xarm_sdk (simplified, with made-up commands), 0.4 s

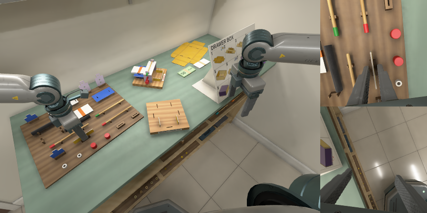R 444 -434 125, -2 -21 -98, -100 9 0, 100. L 503 221 40, 0 0 -100, -86 -51 0, 19. Base. Camera 130 -20 577, 63 -16 -76, -24 -97 0
right.set_servo_cartesian([444.1, -434.3, 125.2, -179.9, -12.0, -95.0])
right.set_gripper_position(664)
left.set_servo_cartesian([502.7, 221.0, 39.8, 179.9, 0.0, -59.6])
left.set_gripper_position(125)
base.move(0.0, 0.0, 0.0)

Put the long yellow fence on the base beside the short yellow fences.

right.set_servo_cartesian([443.8, -434.3, 124.9, -179.9, -12.0, -95.0])
left.set_servo_cartesian([502.7, 221.1, 39.5, 180.2, -0.3, -59.6])
left.set_gripper_position(0)
